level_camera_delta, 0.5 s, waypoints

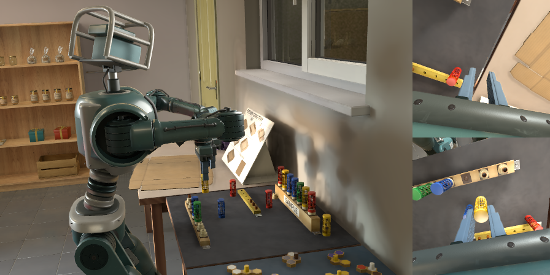R -31 524 1612, 0 100 0, -17 0 98, 24. L -6 543 1819, 0 100 0, -35 0 94, 22. Base. Camera 670, -1 23 97, 100 5 0

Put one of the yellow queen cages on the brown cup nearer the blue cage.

R448534509501500501497 L500500500500500500500 B500500500
